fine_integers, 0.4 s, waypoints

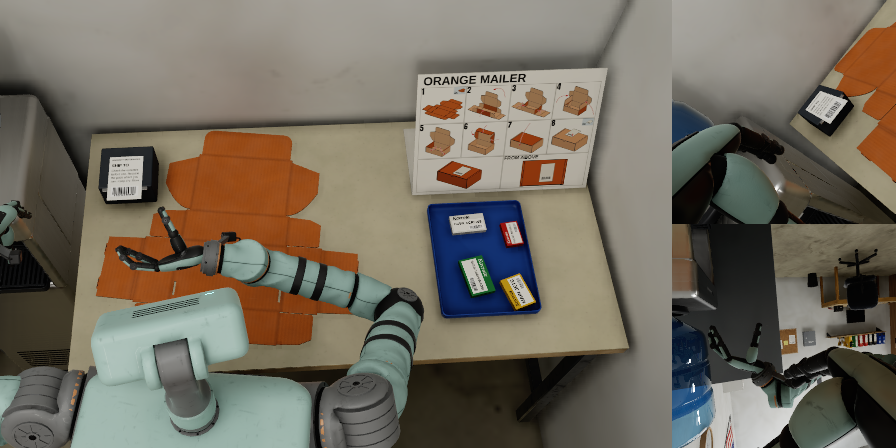R 372 167 352, 47 72 51, -66 67 -33, 81, tips 13 -10 103, 18 89 104, 3 90 105. L 378 415 280, 0 0 -100, -100 0 0, 81, tips 13 10 103, 18 -89 104, 3 -89 105. Base. Camera -238 -185 1572, 47 1 -88, 6 -100 3
37229,16742,35180,-6707,8071,5399,8060,1270,-1048,10326,1781,8916,10421,341,8973,10523,37767,41502,28021,22168,-22199,12,8060,1268,1029,10332,1784,-8898,10428,343,-8947,10526,0,0,0

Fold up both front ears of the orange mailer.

44868,5484,29719,2139,15960,6260,8060,1258,-1031,10331,1785,8895,10429,337,8960,10529,37743,41499,28029,22175,-22200,0,8060,1267,1029,10332,1784,-8898,10428,343,-8947,10526,-2,1,-1
